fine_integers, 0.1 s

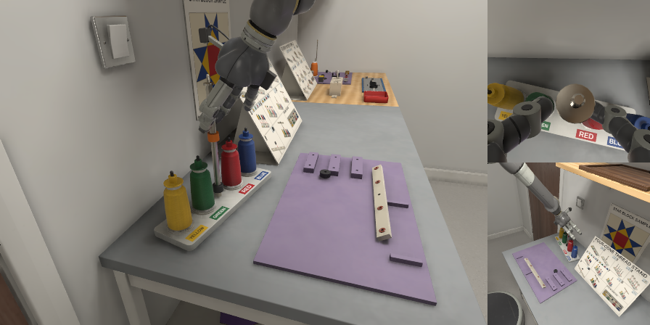R 792 -42 213, 55 -1 -84, -2 -100 0, 35, tips 0 -30 176, 30 124 158, 0 28 178, -30 125 157. Base. Camera 511 503 404, 33 -83 -44, -94 -35 -4
79175,-4179,21332,30037,-251,8998,3535,0,-3045,17583,3034,12391,15753,0,2820,17822,-3034,12480,15694,0,0,0

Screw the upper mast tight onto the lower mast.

79074,-4395,20947,30152,1152,9853,3581,0,-3058,17578,3034,12450,15689,0,2798,17818,-3034,12399,15706,0,-3,-1
